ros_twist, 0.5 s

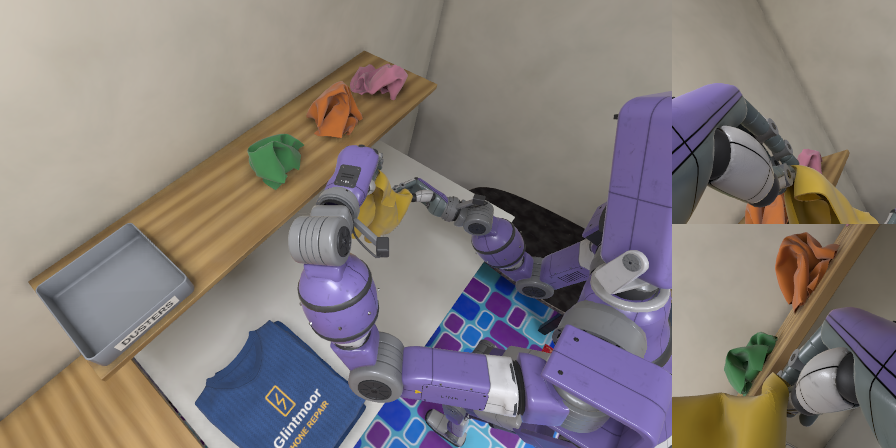R 536 4 1130, 52 85 8, 86 -52 1, 0, tips 15 45 125, 21 55 127, 3 49 125, -13 47 122. L 522 131 1336, 17 -65 -74, -35 66 -66, 0, tips 16 -50 120, 22 -60 126, 5 -45 120, -12 -50 122. Base. Camera 288 509 1826, 36 -42 -83, -76 -65 0

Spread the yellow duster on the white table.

right_twist: {linear: {x: -0.008, y: -0.044, z: 0.055}, angular: {x: -0.50, y: 0.29, z: 0.07}}
right_gripper: {position: 0.000}
right_thumb: {thumb_x: 0.000, thumb_y: 0.000, thumb_z: 0.000}
right_index: {index_x: 0.000, index_y: 0.000, index_z: 0.000}
right_middle: {middle_x: 0.000, middle_y: 0.000, middle_z: 0.000}
right_ring: {ring_x: 0.000, ring_y: 0.000, ring_z: 0.000}
left_twist: {linear: {x: 0.001, y: 0.037, z: -0.043}, angular: {x: -0.03, y: 0.13, z: 0.09}}
left_gripper: {position: 0.000}
left_thumb: {thumb_x: 0.000, thumb_y: 0.000, thumb_z: 0.000}
left_index: {index_x: 0.000, index_y: 0.000, index_z: 0.000}
left_middle: {middle_x: 0.000, middle_y: 0.000, middle_z: 0.000}
left_ring: {ring_x: 0.000, ring_y: 0.000, ring_z: 0.000}
cmd_vel: {linear: {x: 0.000, y: 0.000}, angular: {z: 0.000}}
